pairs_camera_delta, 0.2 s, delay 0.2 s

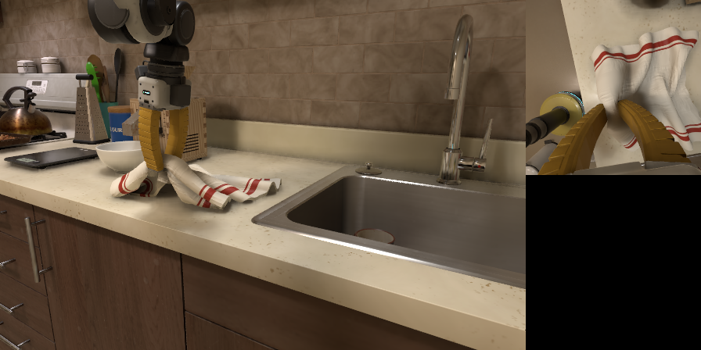R -192 -17 718, -12 94 33, 53 -22 82, 17. Camera 1152, 0 -97 -25

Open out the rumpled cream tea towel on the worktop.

position x=-11 y=+11 z=-22 rotation rx=-0.4 ry=-0.1 rz=+0.1 grip=-1
